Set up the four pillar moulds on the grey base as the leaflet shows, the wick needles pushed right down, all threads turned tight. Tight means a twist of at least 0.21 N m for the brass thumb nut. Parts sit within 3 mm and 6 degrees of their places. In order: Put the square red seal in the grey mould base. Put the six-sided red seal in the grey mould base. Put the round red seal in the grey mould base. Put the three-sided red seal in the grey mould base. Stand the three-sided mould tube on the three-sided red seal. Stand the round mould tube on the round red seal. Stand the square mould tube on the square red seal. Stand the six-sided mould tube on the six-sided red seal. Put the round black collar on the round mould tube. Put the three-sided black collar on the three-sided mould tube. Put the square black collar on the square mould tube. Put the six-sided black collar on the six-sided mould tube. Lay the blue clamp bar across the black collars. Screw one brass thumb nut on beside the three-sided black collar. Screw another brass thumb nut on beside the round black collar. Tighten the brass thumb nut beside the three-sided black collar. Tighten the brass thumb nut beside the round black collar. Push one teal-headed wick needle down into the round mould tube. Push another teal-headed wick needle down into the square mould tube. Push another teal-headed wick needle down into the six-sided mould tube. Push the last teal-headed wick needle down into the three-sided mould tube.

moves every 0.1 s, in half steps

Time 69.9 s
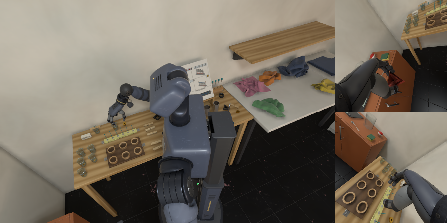C546 R410705429500600500413500451047t515516624i524578625m507578625r491540566l479539560e483707473 L419718274500600500590500457036t515478624i525426626m506428625r490457556l478459551e509698239

L498498502 B500500510
B500500505
B495500501
B484500500
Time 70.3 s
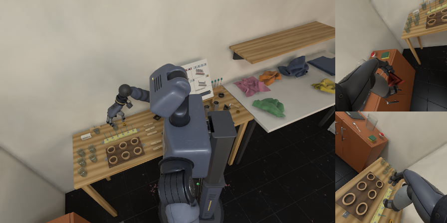C546 R409706428500600500414500450047t515516624i524578625m507578625r491540566l479539560e482707472 L421718272501600500591499458036t515478624i525426626m506428625r490457556l478459551e512698238

B472500499
B461500500
B451500500
R506498501 B444500500
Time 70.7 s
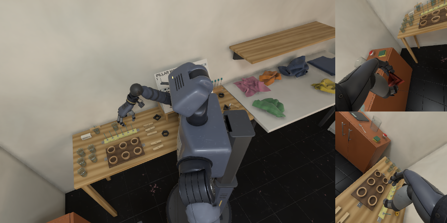C546 R428705428500600500414500450047t515516624i524578625m507578625r491540566l479539560e498707472 L439718272501600500591499458036t515478624i525426626m506428625r490457556l478459551e527698238

B439500500
L502500500 B436500500
B435500500
B437500500
